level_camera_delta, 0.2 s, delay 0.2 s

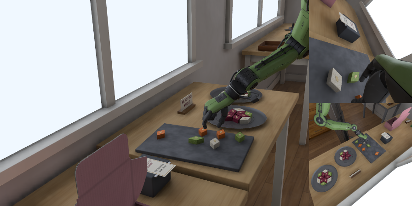R 199 543 1209, -17 96 24, -95 -9 -31, 27, tips 15 18 125, 15 76 125, 6 43 74, -10 40 66. Base. Camera 622, -2 34 94, 100 5 0

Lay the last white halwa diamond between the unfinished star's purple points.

R505507450502505491501t500500500i500500500m500500500r500500500 B500500500
